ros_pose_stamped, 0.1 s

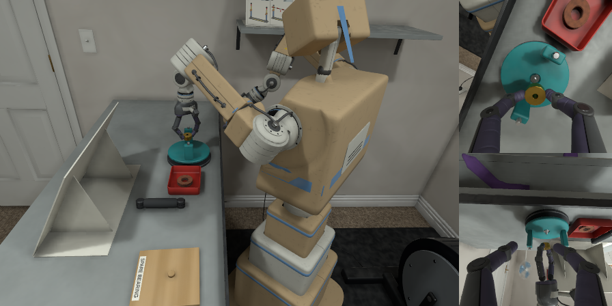R 384 -15 146, 53 47 -71, -67 75 0, 60, tips 0 -38 146, 0 38 147. L 471 117 105, 0 0 -100, 25 97 0, 29, tips 0 23 145, 0 -23 146. Base. Camera -258 780 653, 52 -67 -54, -77 -63 4
right_pose: {position: {x: 0.3835, y: -0.0150, z: 0.1464}, orientation: {x: -0.329, y: 0.863, z: 0.136, w: 0.357}}
right_gripper: {position: 0.0596}
right_thumb: {thumb_x: 0.0000, thumb_y: -0.0384, thumb_z: 0.1461}
right_index: {index_x: 0.0000, index_y: 0.0378, index_z: 0.1466}
left_pose: {position: {x: 0.4707, y: 0.1168, z: 0.1050}, orientation: {x: 0.125, y: 0.992, z: 0.000, w: 0.001}}
left_gripper: {position: 0.0291}
left_thumb: {thumb_x: 0.0000, thumb_y: 0.0227, thumb_z: 0.1454}
left_index: {index_x: 0.0000, index_y: -0.0230, index_z: 0.1460}
base: {forward: 0.0000, left: 0.0000, turn_left: 0.000}

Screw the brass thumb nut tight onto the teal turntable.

right_pose: {position: {x: 0.3836, y: -0.0149, z: 0.1464}, orientation: {x: -0.329, y: 0.863, z: 0.136, w: 0.357}}
right_gripper: {position: 0.0603}
right_thumb: {thumb_x: 0.0000, thumb_y: -0.0389, thumb_z: 0.1461}
right_index: {index_x: 0.0000, index_y: 0.0382, index_z: 0.1466}
left_pose: {position: {x: 0.4689, y: 0.1166, z: 0.0999}, orientation: {x: 0.124, y: 0.992, z: 0.000, w: 0.001}}
left_gripper: {position: 0.0141}
left_thumb: {thumb_x: 0.0000, thumb_y: 0.0081, thumb_z: 0.1404}
left_index: {index_x: 0.0000, index_y: -0.0012, index_z: 0.1381}
base: {forward: 0.0000, left: 0.0000, turn_left: -0.001}
